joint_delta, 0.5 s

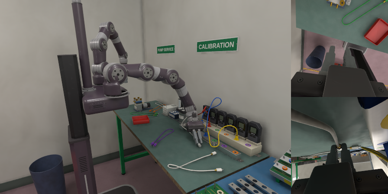R joints 1 92 0 60 128 -63 151, 472 -349 26, -28 -70 -66, 93 -38 0, 12. L joints 42 1 30 110 0 38 -36, 295 396 303, 0 0 -100, 10 -99 0, 23. Torso joints 820. Base. Camera -150 -1020 533, 40 88 -25, 91 -42 -5

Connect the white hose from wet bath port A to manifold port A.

R430338601741336560509488 L500500500500500500501500 B500500500
